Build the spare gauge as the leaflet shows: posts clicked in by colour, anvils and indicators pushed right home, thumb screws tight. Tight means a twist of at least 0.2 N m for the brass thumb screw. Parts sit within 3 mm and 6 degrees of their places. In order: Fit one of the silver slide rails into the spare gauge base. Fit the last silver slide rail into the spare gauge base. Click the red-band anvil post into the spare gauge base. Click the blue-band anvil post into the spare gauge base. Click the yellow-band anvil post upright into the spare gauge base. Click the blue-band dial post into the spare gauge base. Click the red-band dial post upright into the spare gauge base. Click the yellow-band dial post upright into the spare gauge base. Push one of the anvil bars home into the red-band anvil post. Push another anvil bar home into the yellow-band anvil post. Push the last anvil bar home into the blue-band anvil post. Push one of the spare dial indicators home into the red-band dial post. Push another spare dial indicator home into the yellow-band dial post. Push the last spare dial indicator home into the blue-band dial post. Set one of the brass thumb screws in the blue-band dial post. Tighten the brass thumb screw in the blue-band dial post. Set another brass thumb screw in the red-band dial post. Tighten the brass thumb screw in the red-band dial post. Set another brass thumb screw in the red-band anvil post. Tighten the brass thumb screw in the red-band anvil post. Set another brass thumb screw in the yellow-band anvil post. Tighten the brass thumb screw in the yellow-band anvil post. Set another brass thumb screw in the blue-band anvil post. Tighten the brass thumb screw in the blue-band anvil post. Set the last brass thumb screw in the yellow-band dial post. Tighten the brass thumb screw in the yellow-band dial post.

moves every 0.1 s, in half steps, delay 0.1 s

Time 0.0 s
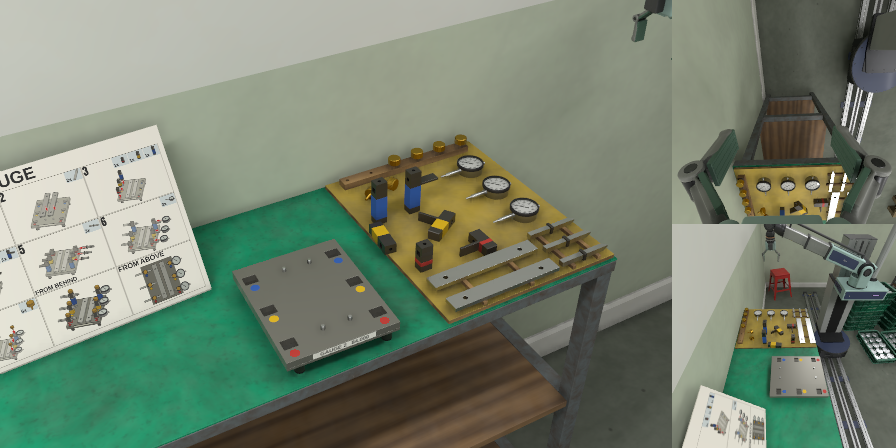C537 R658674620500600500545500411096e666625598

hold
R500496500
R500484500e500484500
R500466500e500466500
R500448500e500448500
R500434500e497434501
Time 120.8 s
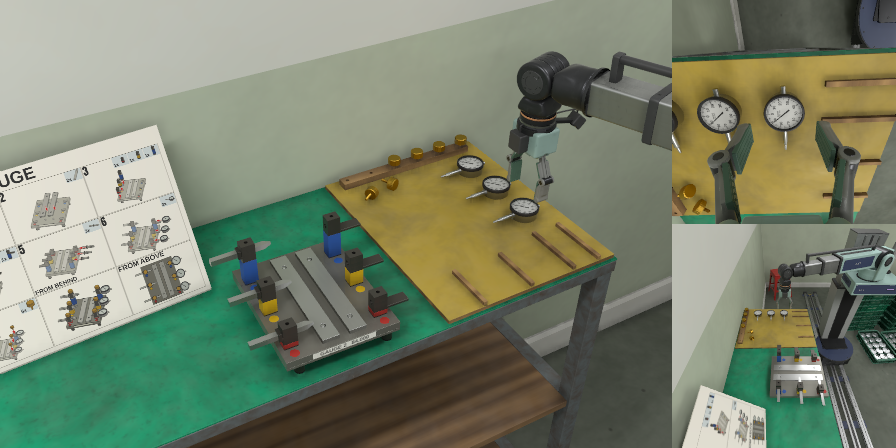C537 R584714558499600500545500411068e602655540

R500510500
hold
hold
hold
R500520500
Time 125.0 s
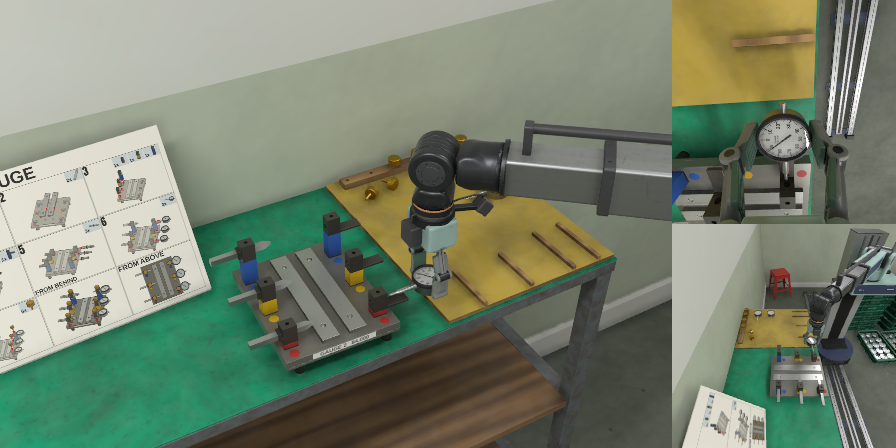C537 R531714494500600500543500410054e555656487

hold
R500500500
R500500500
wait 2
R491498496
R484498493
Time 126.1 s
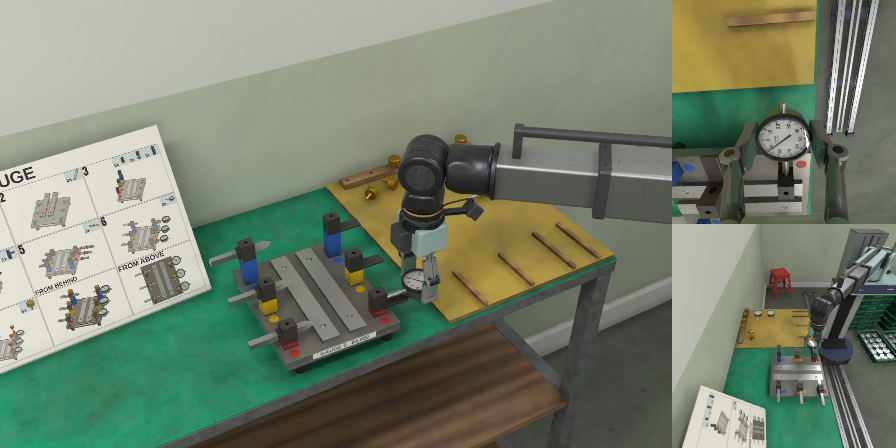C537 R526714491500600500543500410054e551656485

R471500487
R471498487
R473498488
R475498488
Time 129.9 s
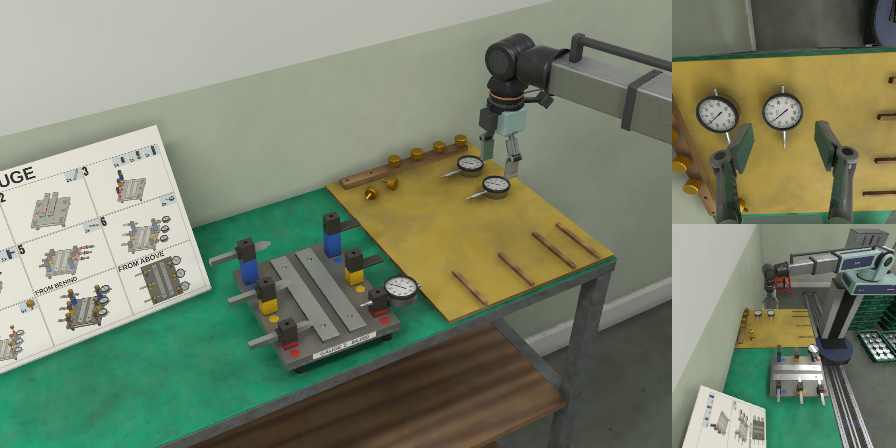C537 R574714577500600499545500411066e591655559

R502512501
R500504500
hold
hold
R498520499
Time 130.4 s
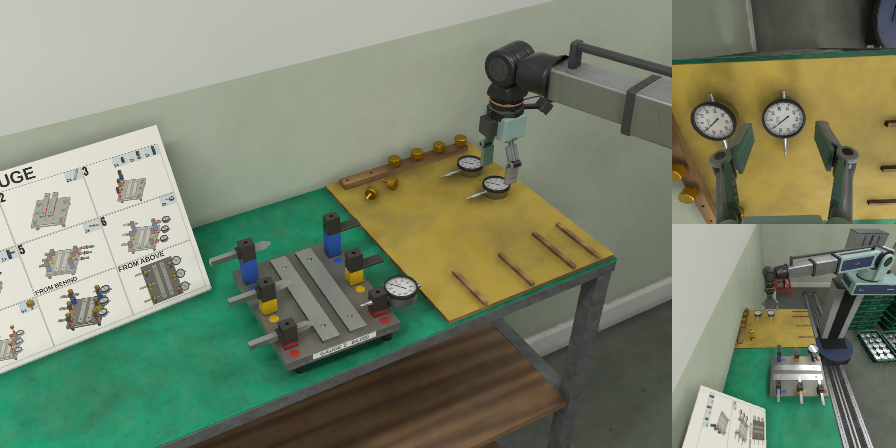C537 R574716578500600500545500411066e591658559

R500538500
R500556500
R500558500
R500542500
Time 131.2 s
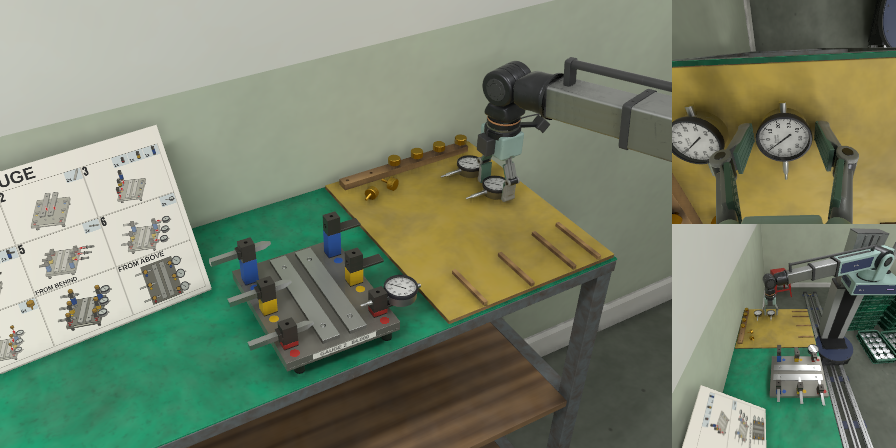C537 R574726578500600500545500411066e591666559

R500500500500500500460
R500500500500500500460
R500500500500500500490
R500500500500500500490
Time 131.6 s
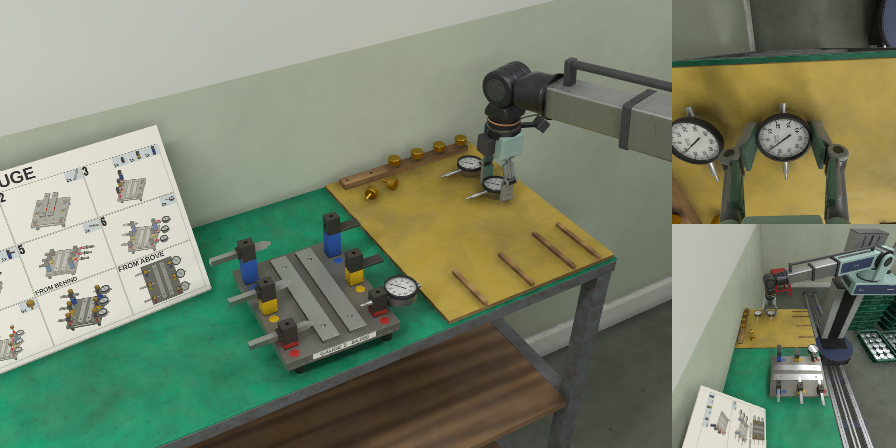C537 R574726578500600500545500411054e591666559

R500500500500500500490
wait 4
R498474499
R495448496
R483416479
R467404456
R442414425
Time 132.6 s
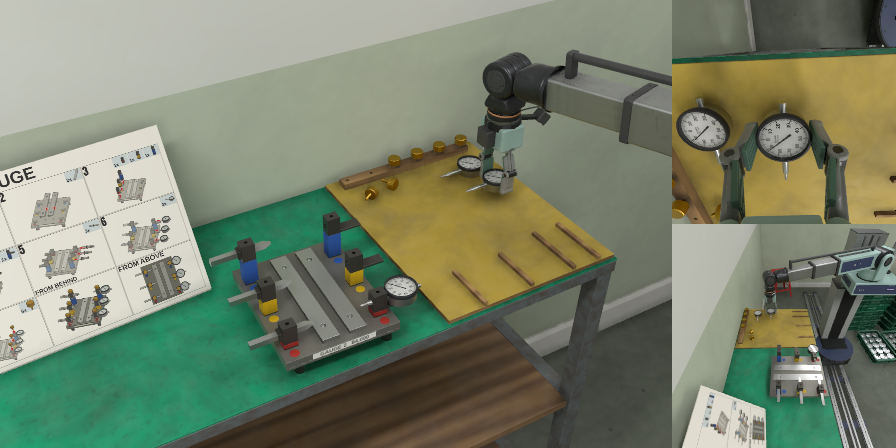C537 R574720577500600500545500411054e590661559

R421438398500502500500
R409466382
R401484374
R399494373
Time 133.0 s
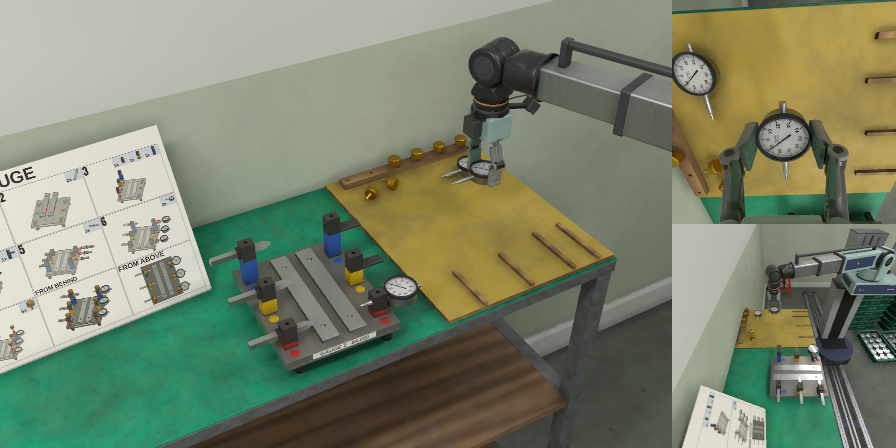C537 R563708563500600500545500410054e581651546

R398498370
R398498370500502500500
R398498370
R399500373
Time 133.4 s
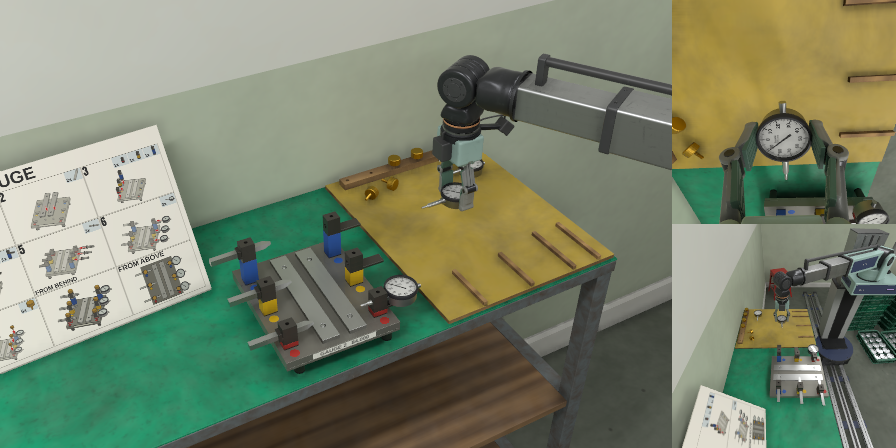C537 R547708543500600500544500410054e567651529

R402500377499502502500
R411500387
R422500401
R437504425
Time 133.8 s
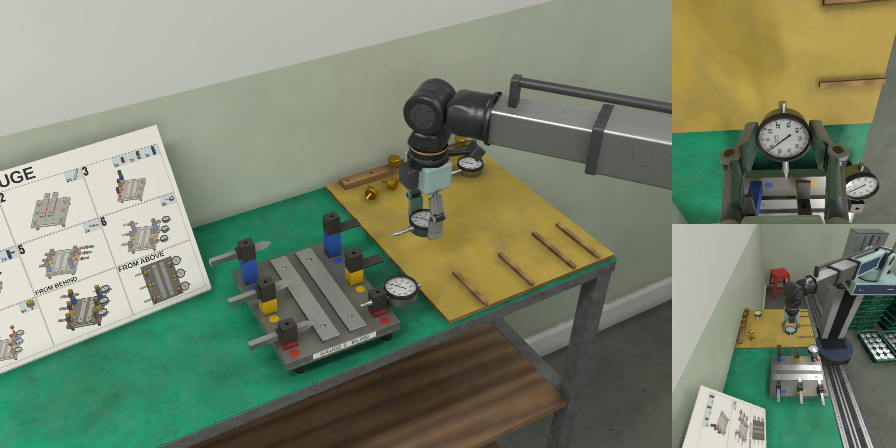C537 R531708523500600501543500410054e553651512

R452506450
R469508473
R482504487
R492502494
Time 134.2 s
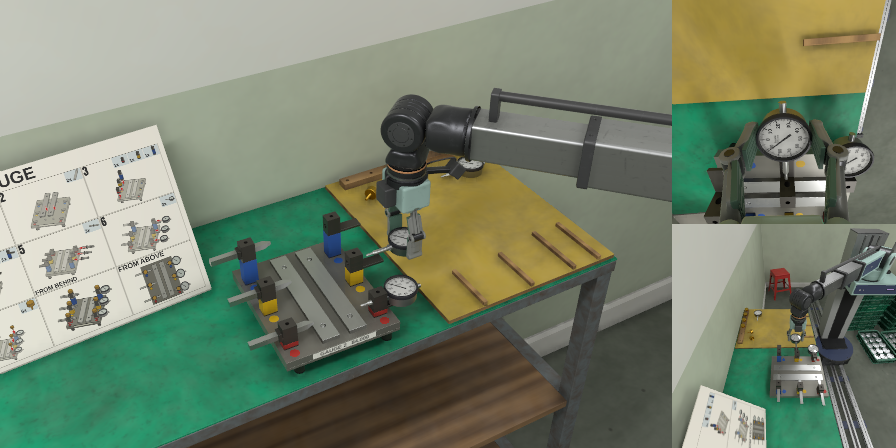C537 R522709513500600500543500410054e545651503

hold
hold
hold
R492498499
R483498494
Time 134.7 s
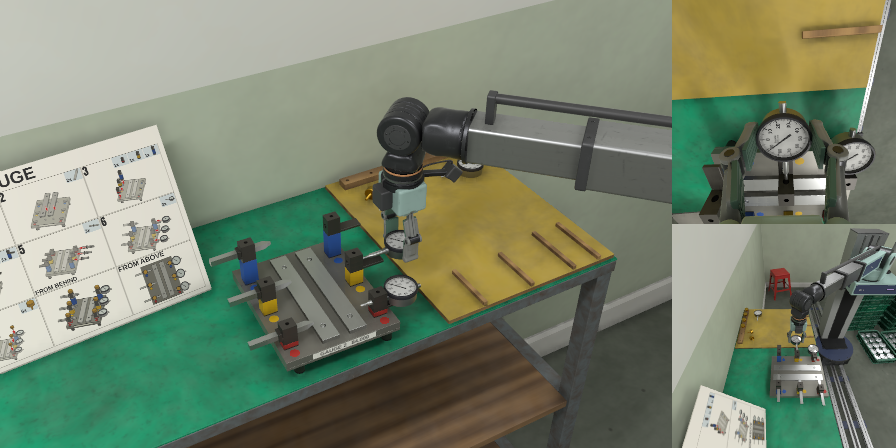C537 R521709512500600500543500410054e544652503

R475498488
R471498487
R470498484
R470498484
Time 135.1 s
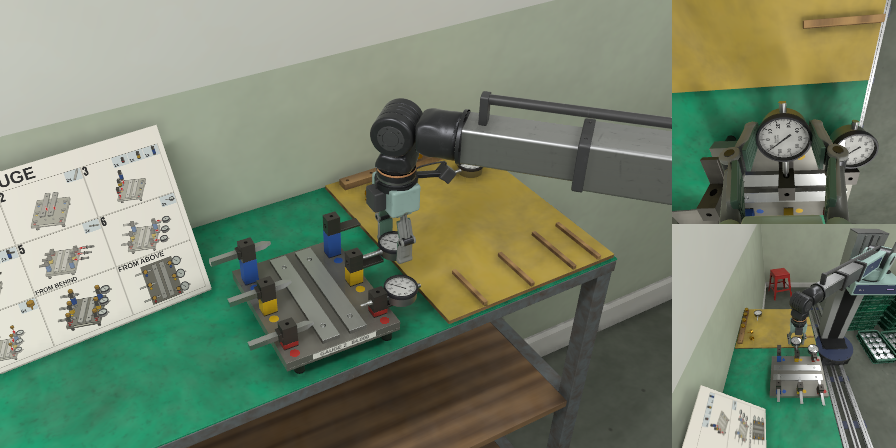C537 R518709511500600500543500410054e541652502

R470500484
R471500487
R473500488
R475498488
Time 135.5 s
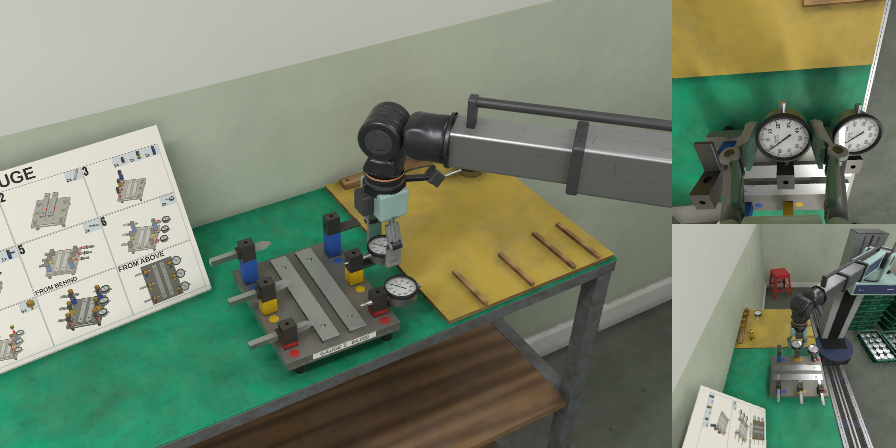C537 R513709508500600500543500410054e536652500

R482498492
hold
hold
R496500498499500502512
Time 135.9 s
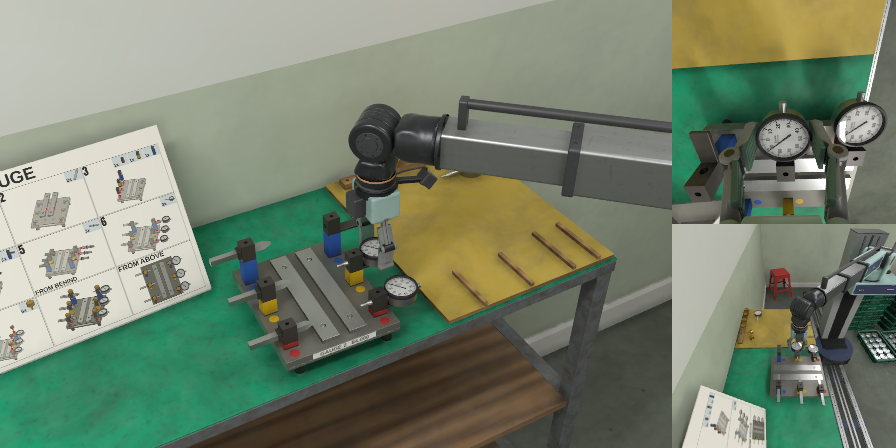C537 R510709507501600500543500410054e533652499

R498500499
hold
hold
hold
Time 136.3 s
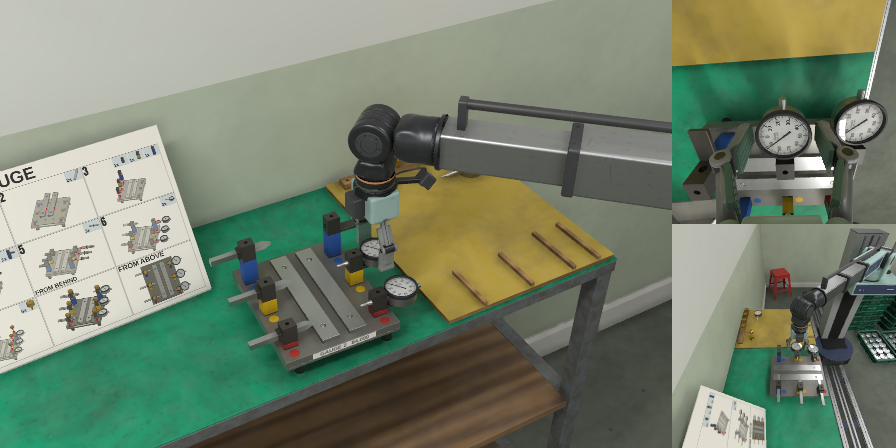C537 R510709507500600500543500410066e533652499

hold
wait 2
R502474501
R504448506
R520430533
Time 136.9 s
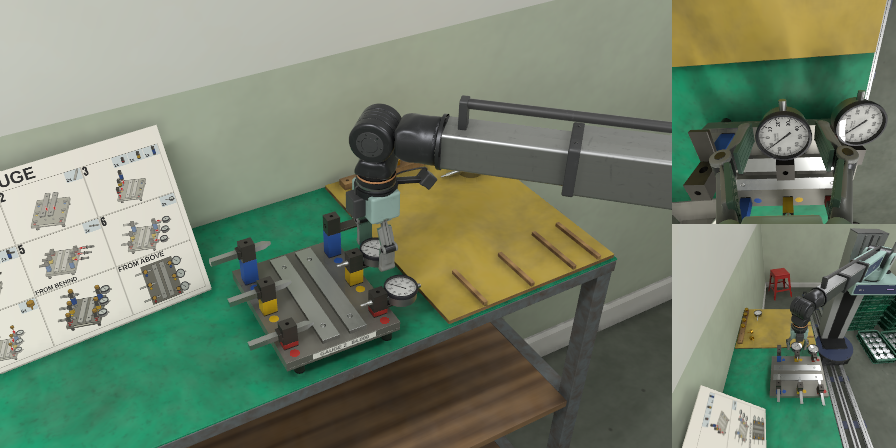C537 R510708507500600500543500410066e534651499

R540430567
R561450602
R576470627
R582488638
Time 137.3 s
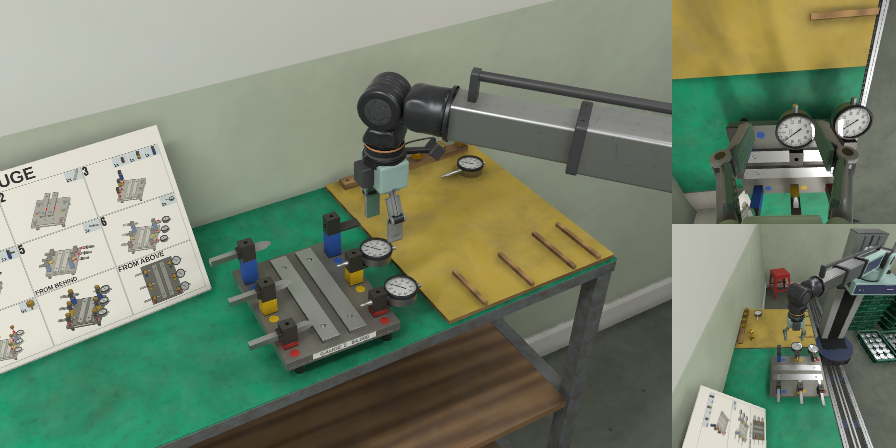C537 R515698515500600500543500410066e538642506

R586496644
R586500644501498498500
R586500644
R586500644
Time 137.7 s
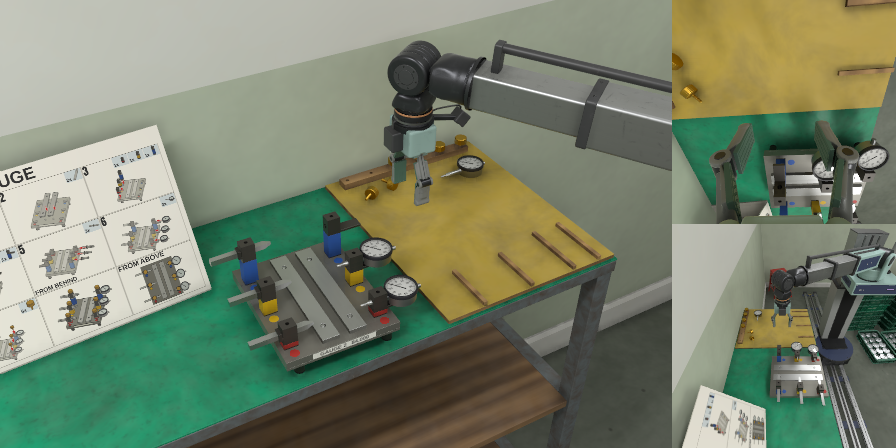C537 R528696538500600500543500410066e550641526

R586500644500498500500
R586500644
R586500644
R586502644
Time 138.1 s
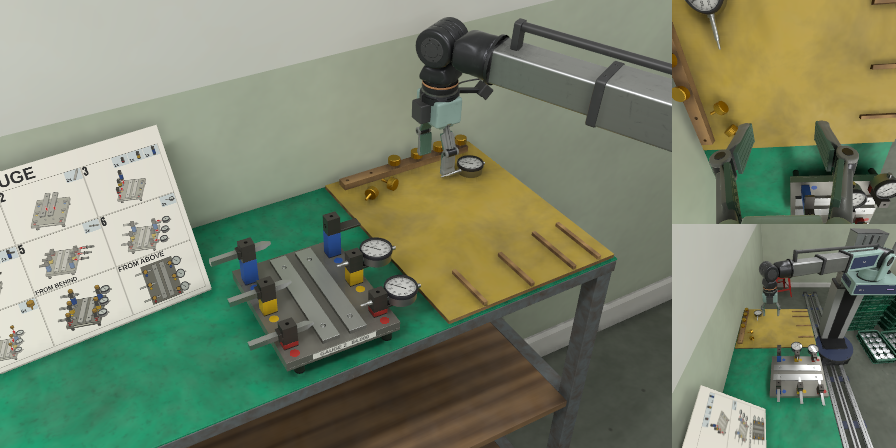C537 R542696561500600499544500410066e562640546

R587508643
R583526636503498499500
R576548627
R560572600
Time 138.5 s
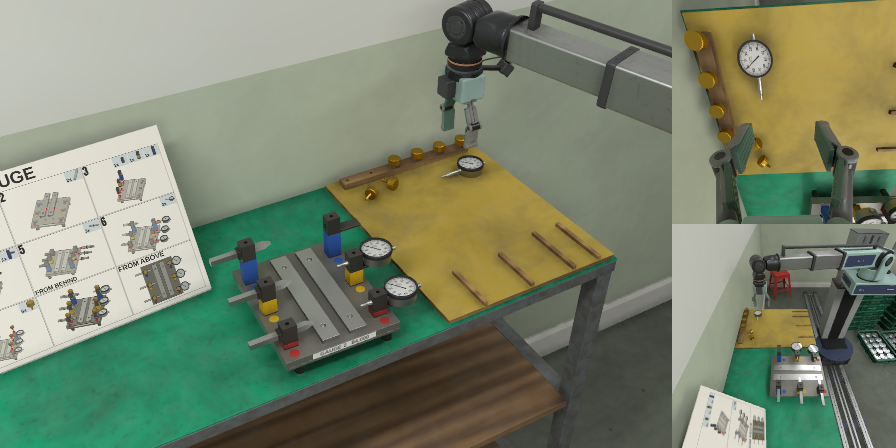C537 R556697584500600499544500410066e573642566

R541588569
R523586537
R510572518
R504548506
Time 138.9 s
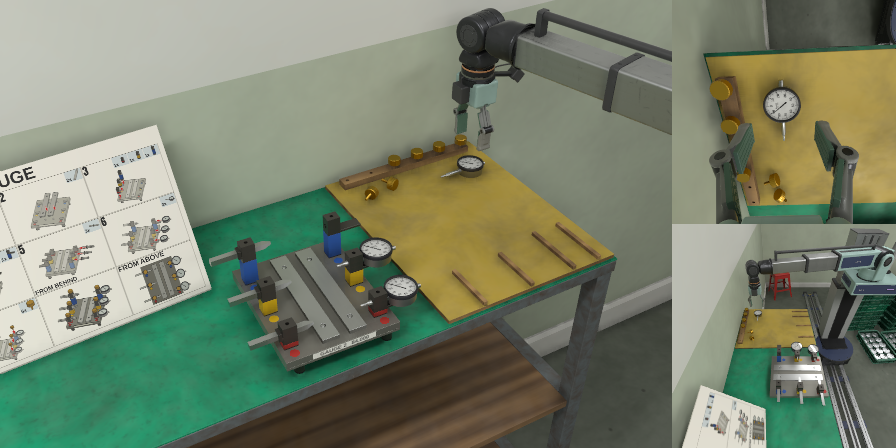C537 R564710597500600500545500411066e580652578

R502528501500500500500
hold
hold
R498500499
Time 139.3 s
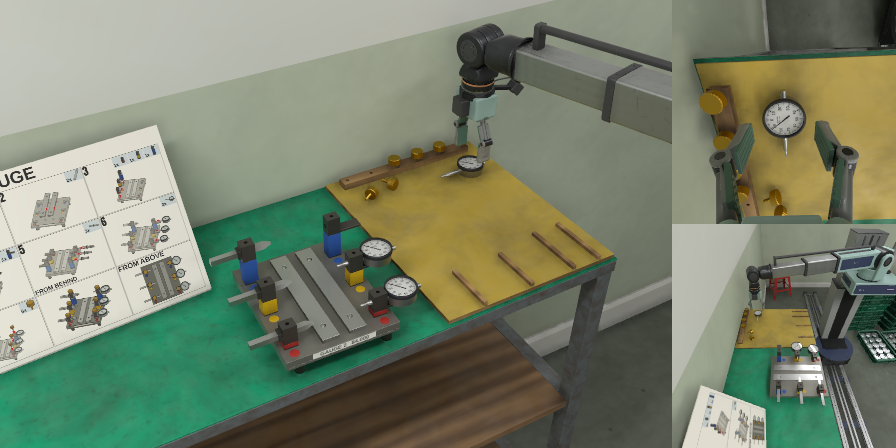C537 R564716598500600500545500411066e580658579

hold
hold
hold
R500518500
R500538500
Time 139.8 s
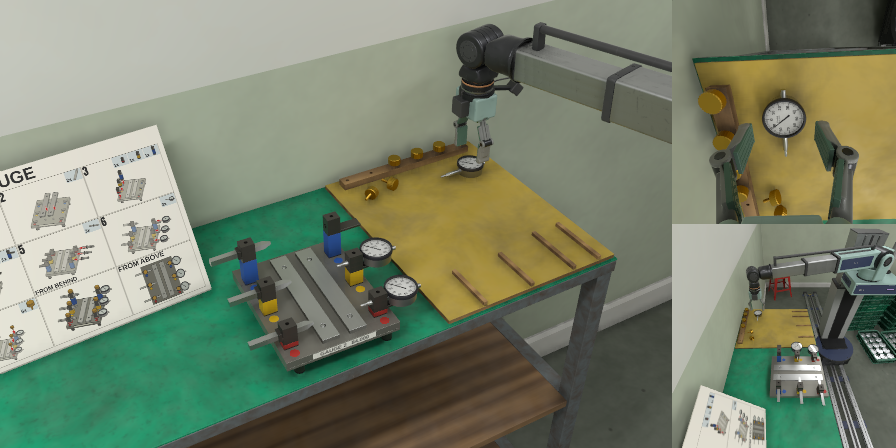C537 R564716598500600500545500411066e580658579

R500556500
R500558500
R500544500
hold
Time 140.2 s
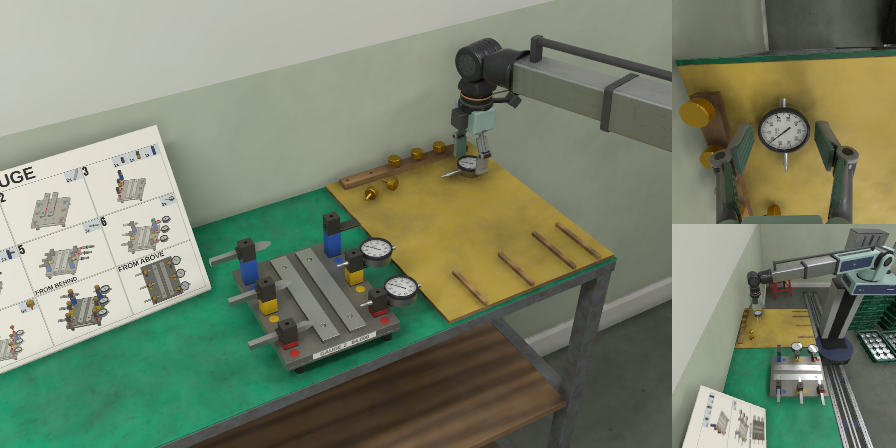C537 R564724598500600500545500411066e580664579

hold
R500502500500500500460
R500500500500500500460
R500500500500500500460
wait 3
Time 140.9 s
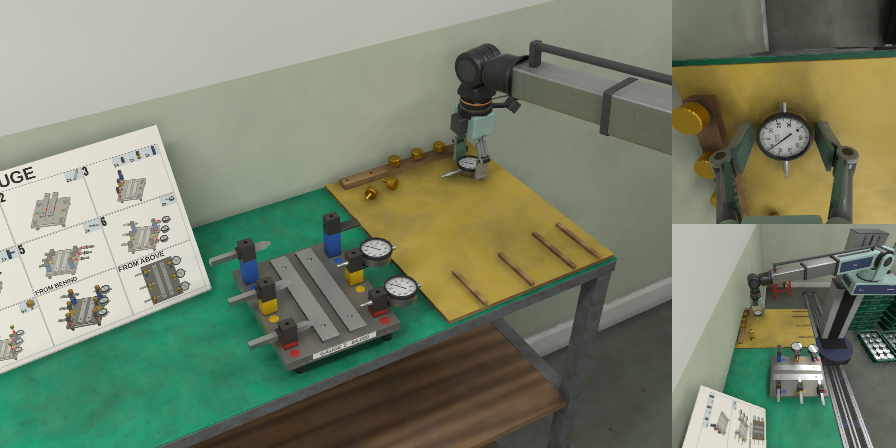C537 R564726598500600500545500411066e580667579

R500500500500500500460
R500500500500500500490
R500500500500500500490
R500500500500500500490
hold
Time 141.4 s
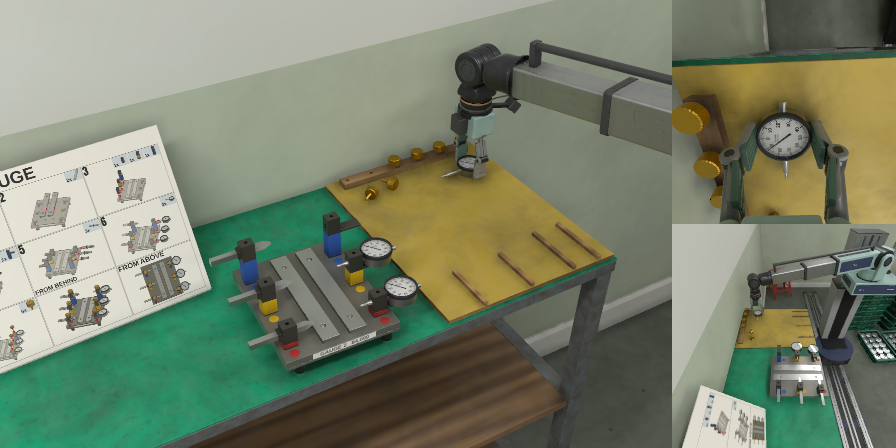C537 R564726598500600500545500411054e580667579

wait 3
R500474500
R499444497
R490406484
R477386468
R452390436
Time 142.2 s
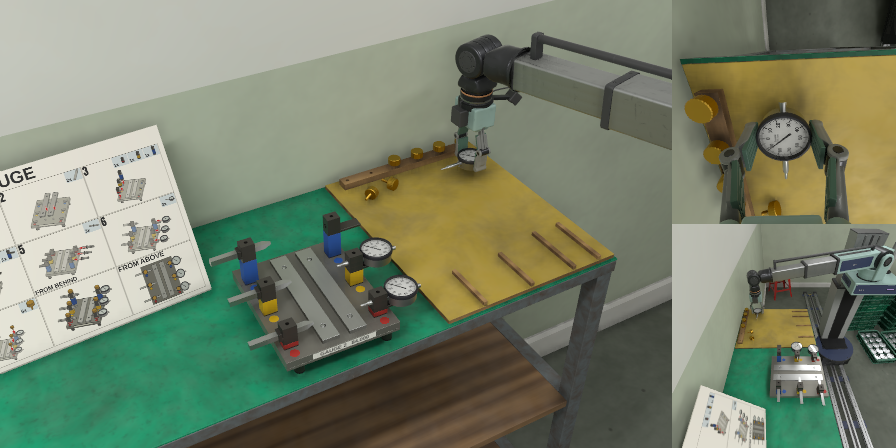C537 R564719597500600500545500411054e580661578

R429410409500502500500
R412442385
R404470373
R400488367
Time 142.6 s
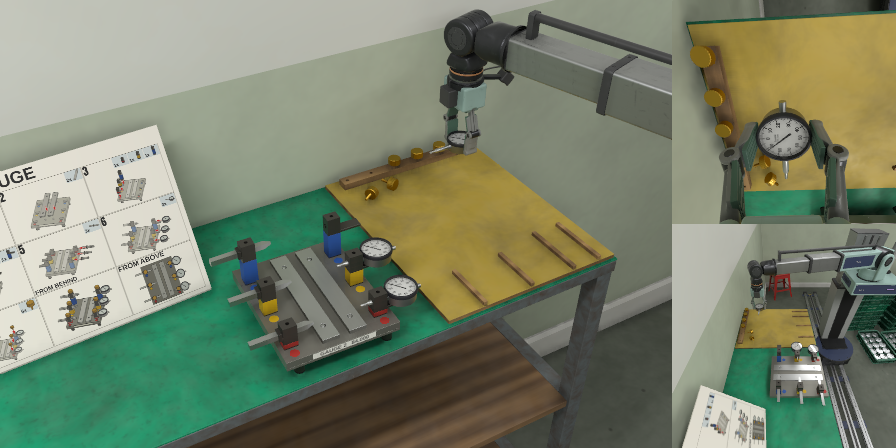C537 R554704585500600500544500410054e572647567

R398496366
R397498363498502499500
R396498365
R398498366
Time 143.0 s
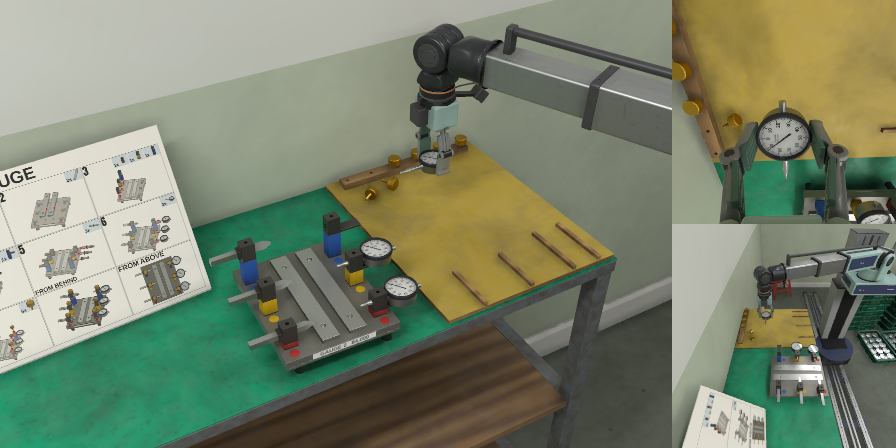C537 R538702564500600501544500410054e558646549

R401500369499502502500
R410500380
R421500394
R435504420
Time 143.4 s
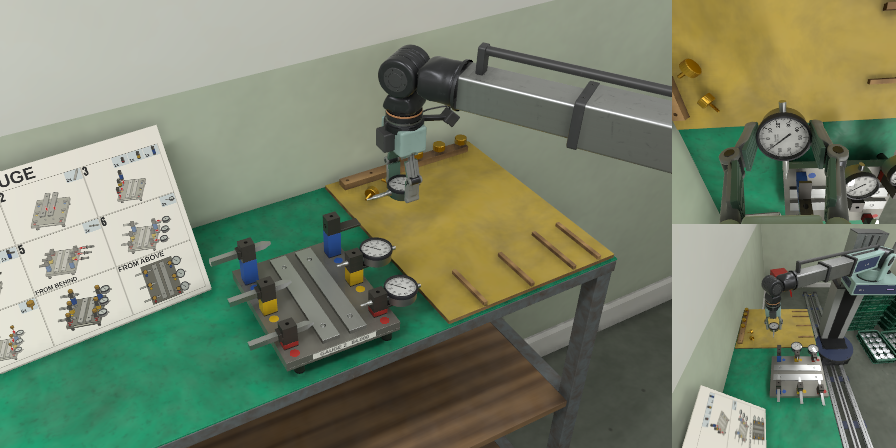C537 R522702543500600500543500410054e544646530

R450506446
R466508469
R480504486
hold
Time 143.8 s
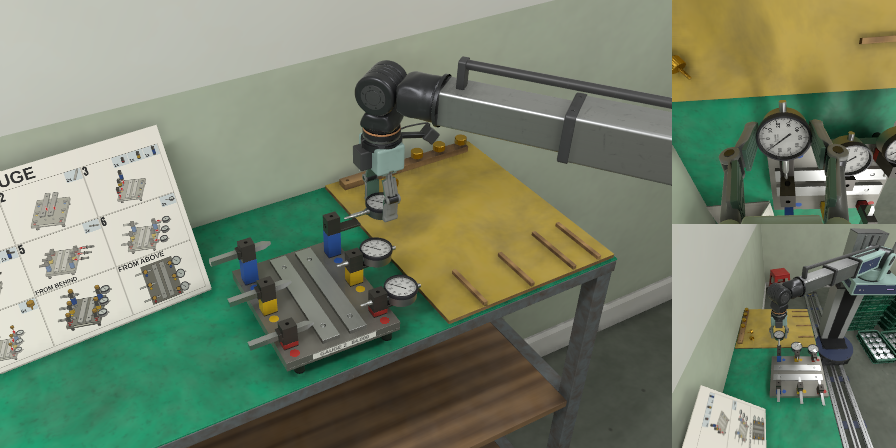C537 R513703532500600500543500410054e535647521

hold
hold
R491500496
R483500490
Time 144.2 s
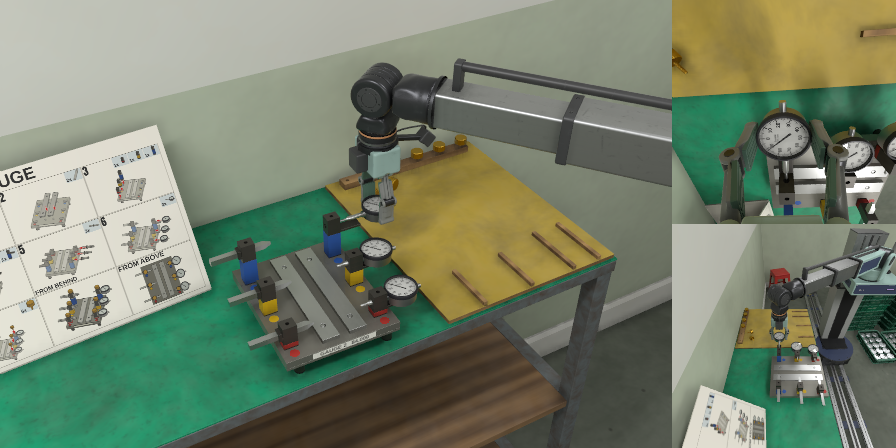C537 R512704531500600500543500410054e534647521

R475500487
R471500487
R471498487
R469498486
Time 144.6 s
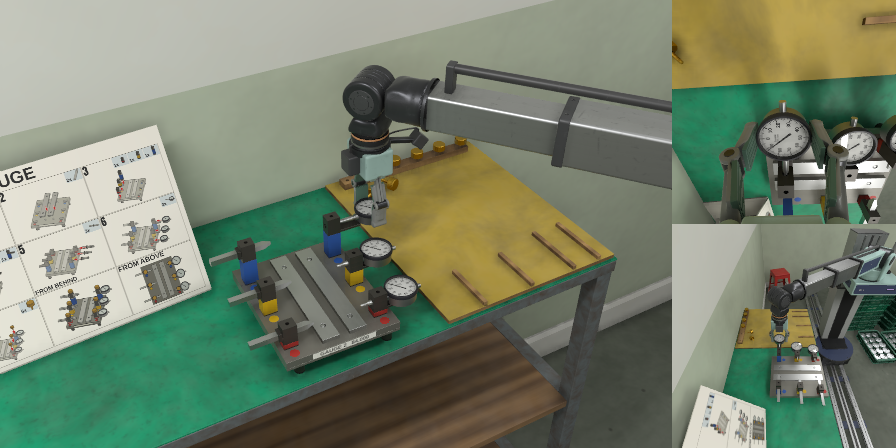C537 R508704530500600500543500410054e531647519

R470498484
R472498485
R473500488
R475500488
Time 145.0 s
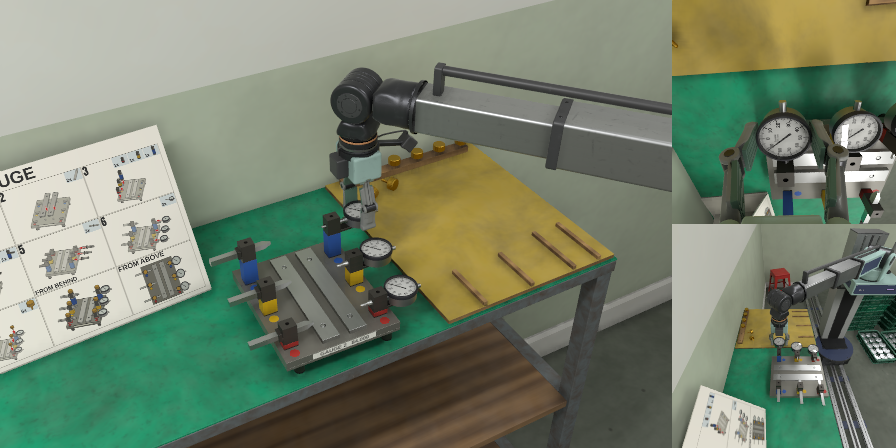C537 R503704527500600500543500410054e527647518

R482500492
hold
hold
R496500498500500500512
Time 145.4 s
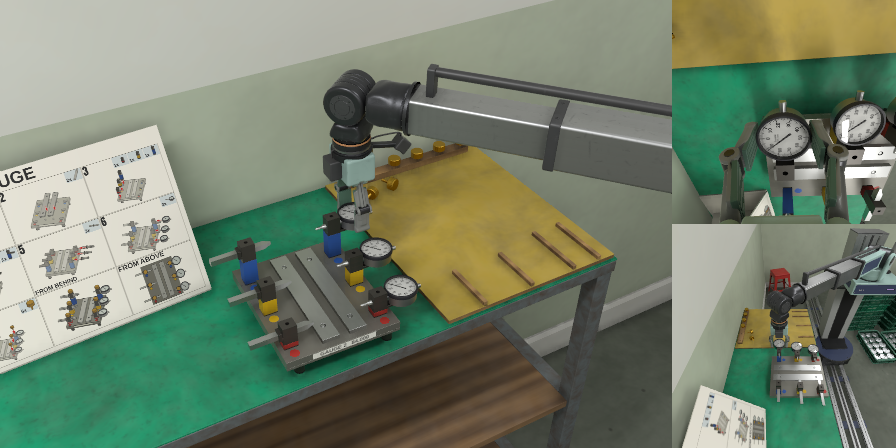C537 R501704526500600500543500410054e524647516

R498500499
hold
hold
hold
